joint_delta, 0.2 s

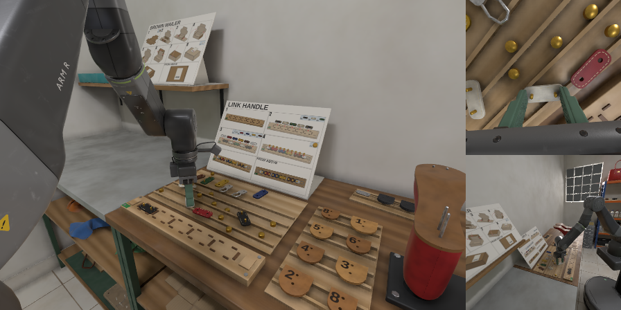R joints -9 53 81 0 46 77, 602 19 31, 0 0 -100, -92 -38 0, 46. Torso joints 460. Base. Camera 42 -203 381, 93 15 -35, 15 -99 -1

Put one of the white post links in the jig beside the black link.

R500500500500500500484 B500500500
